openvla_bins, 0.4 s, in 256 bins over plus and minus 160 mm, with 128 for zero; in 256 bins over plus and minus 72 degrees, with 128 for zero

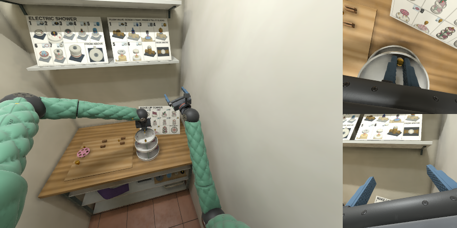R 19 -136 724, -41 -72 57, 90 -41 12, 110. L -223 127 952, -8 58 81, 97 -13 19, 14. Base. Camera 1715, 0 -81 -59

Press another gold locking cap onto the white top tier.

128 128 128 128 128 128 255 128 131 130 128 128 128 0 128 128 128
